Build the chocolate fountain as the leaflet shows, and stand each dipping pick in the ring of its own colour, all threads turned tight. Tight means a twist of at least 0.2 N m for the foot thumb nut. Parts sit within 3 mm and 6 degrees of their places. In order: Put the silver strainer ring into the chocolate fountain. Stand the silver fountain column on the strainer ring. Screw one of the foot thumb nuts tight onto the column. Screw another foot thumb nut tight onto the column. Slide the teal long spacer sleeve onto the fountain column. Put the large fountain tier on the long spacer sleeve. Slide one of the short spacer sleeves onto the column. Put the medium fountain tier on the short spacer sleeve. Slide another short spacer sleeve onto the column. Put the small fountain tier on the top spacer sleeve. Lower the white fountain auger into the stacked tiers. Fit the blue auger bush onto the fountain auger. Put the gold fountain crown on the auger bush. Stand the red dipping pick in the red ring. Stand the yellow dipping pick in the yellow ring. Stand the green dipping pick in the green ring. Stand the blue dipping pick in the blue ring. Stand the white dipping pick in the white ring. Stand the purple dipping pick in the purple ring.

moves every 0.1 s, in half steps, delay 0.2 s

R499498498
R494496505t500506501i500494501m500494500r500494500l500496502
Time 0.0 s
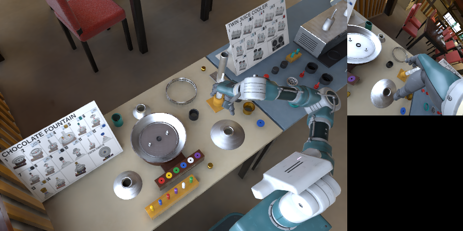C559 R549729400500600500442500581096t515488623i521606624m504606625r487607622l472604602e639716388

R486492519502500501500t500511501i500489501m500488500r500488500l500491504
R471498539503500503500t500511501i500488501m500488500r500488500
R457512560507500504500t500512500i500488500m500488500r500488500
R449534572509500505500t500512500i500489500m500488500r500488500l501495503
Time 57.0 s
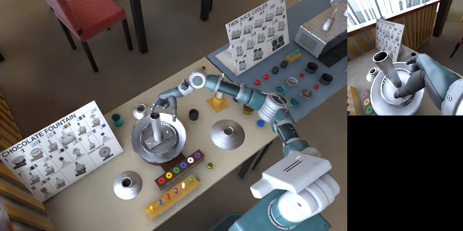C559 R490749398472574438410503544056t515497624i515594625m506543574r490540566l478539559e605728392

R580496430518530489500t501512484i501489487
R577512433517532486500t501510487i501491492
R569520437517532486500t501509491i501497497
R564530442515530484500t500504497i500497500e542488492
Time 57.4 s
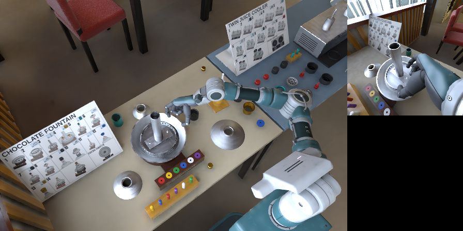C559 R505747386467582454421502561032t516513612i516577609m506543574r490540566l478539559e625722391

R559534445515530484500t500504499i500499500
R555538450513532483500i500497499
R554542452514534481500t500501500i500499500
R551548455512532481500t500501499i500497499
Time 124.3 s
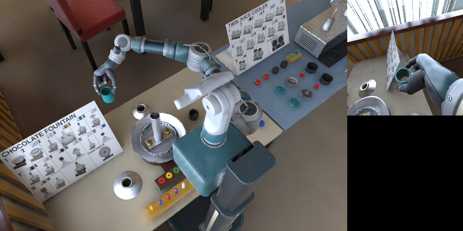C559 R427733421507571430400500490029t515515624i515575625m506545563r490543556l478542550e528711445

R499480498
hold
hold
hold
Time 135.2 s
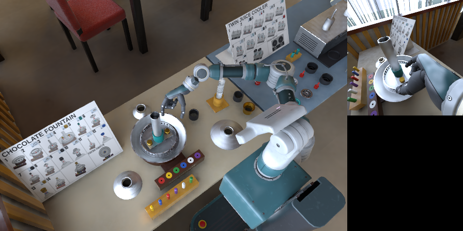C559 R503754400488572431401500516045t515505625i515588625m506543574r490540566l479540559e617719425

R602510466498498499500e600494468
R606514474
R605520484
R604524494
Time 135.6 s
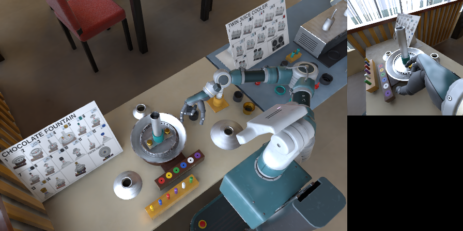C559 R521755394488571431401500516045t515505625i515588625m506543574r490540566l479540559e633718420

R603530506499500498500
R600538516
R592546526
R584558532
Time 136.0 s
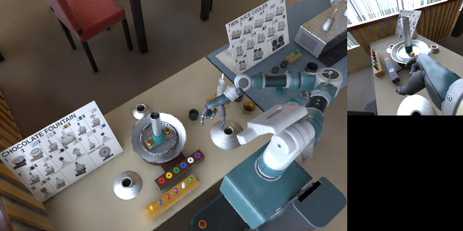C559 R543760392489571431401500516045t515505625i515588625m506543574r490540566l479540559e653716410

R569566534
R549570530
R531564522
R516552509
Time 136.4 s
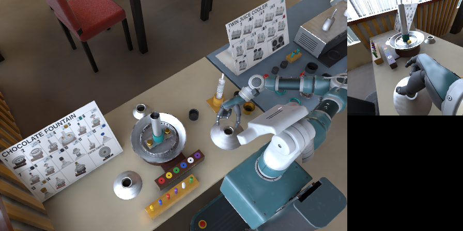C559 R561771399489571430401500516045t515505625i515588625m506543574r490540566l479540559e662713402

R506532502
hold
hold
R499498498
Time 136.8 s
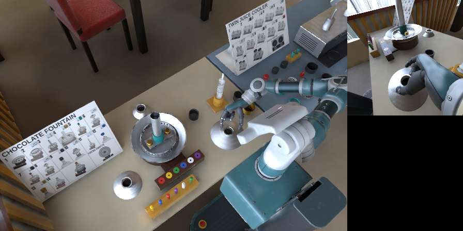C559 R565782402489571430401500516045t515505625i515588625m506543574r490540566l479540559e661716402

hold
R498506499500498500500
R498516501
R498528501
R498536499
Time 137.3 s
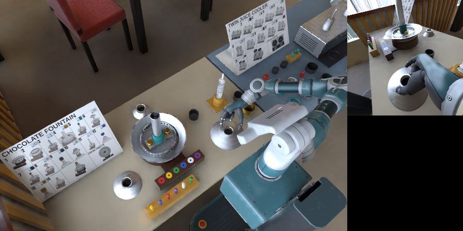C559 R565783402490571430401500515045t515505625i515588625m506543574r490540566l479540559e661717403

R499538498t500504500i500494500
R501534496t500510500i500489500e489510507
R501524496500500500500t500511500i500488500e492506506
Rt500510500i500495500e497500503
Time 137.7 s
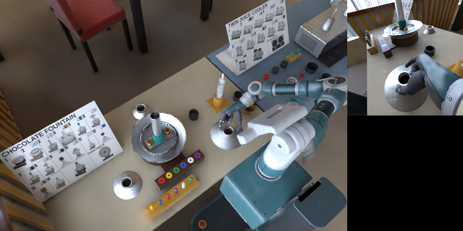C559 R565790403490571430401500515044t515506625i515587625m506543574r490540566l479540559e659719404

Rt500499500
Rt500507499i501489499m500500498r500500499l500500499
Rt501518497i502478496m500500497r500500497l500500497
Rt502526494i503472493m500500497
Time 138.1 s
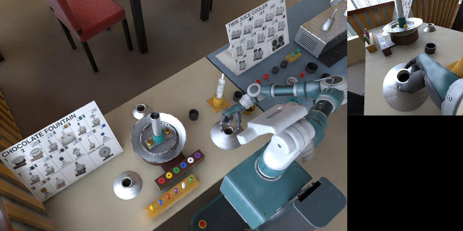C559 R565793402489570430401500515031t515514625i515578625m506543574r490540566l479540559e658720405

Rm500500497r500500497
Rt502530493i504470492m500500497r500500497l501501498
Rm500500497l501501498
R501490498m500500497r500500497l501501498
R501474498t502527494i504473493m500500497r500500497l500500498
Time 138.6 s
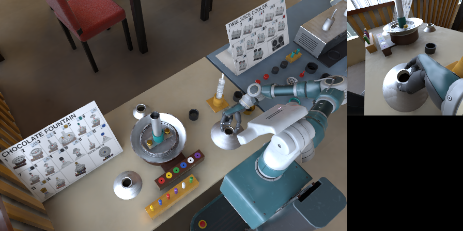C559 R565793402489571430401500515029t515516624i514575625m507543569r490540562l479540556e658720405

R496446499500502500500t502524495i504476494m500500497l500500498
R492418498500506500500t502521496i504478495m500500497r500501497l500500498
R487398496500510500500t502520497i503480496m500500497l500501498
R479388494500514500500t502519497i503481496m500501498
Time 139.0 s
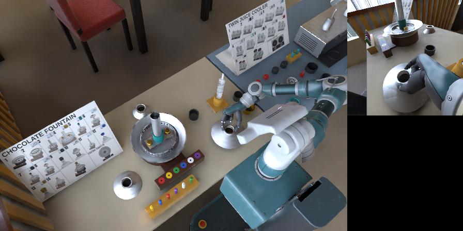C559 R564786403489571430401500516029t514515624i514575625m507544566r490540559l479541553e661716403

R467386492500516500500r499501499
R455390489500518500500m500501499
R445394488499520502500t502520497i502480496r500502499
R438398485499524502500t503522496i502479495
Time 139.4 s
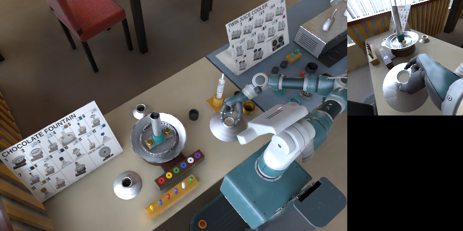C559 R561766402483571432403500525030t514515624i515575625m507544563r490541557l478541551e665711399

R432404483500524500500
R424408483498524499500
R420412482498526499500e458496542
R416416481499526502500e446492546
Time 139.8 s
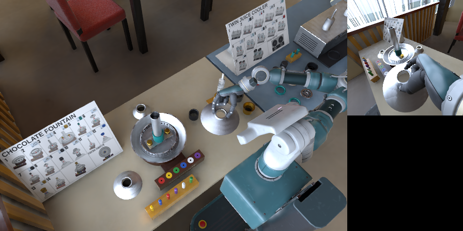C559 R548746400472571435408500539030t514515624i514575625m507545563r490543556l478541551e663710401

R412420480499526502500e434486553
R408426478498526499500
R406430478500526500500
R405434477500526500500
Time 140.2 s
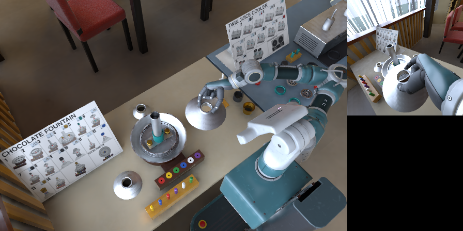C559 R531729397461571441416500555030t514515624i514575625m507545563r490543556l478541551e652709411

R401440476500524500500
R396444477500524500500
R394456476499522502500e375458525
R392470476499520502500
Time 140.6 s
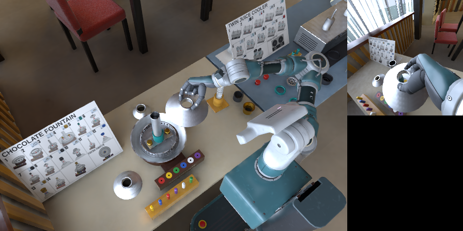C559 R511715393452571448427500568030t514515624i514575625m507545563r490543556l478541551e629703423

R405494477500516500500
R424520483500512500500
R453538490500510500500
R477544493
